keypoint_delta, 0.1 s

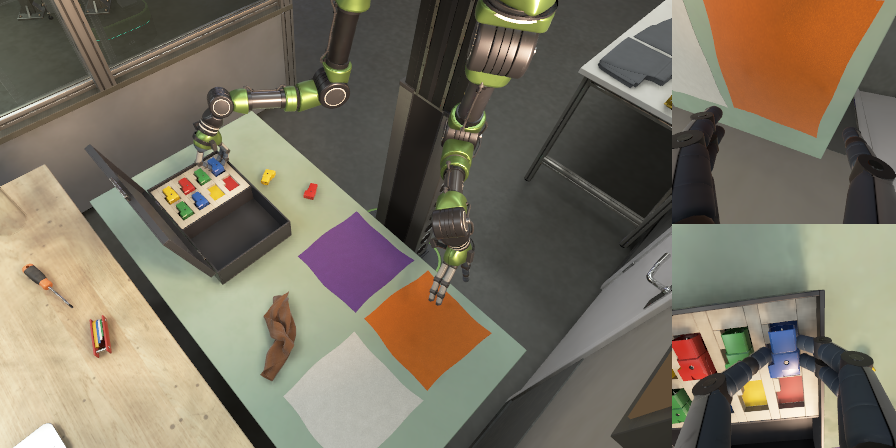R -372 1138 990, 0 100 0, 76 0 65, 26, tips 0 -22 145, 12 20 146, -12 22 146. L 350 1104 530, -1 88 -48, 74 33 59, 126, tips 0 75 145, 12 -74 147, -12 -74 147. Base. Camera 2084, 2 83 55, 100 -3 0

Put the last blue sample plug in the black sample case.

R500506500512500509490500490t500509497i500493498m500491498 L500500500 B500500500
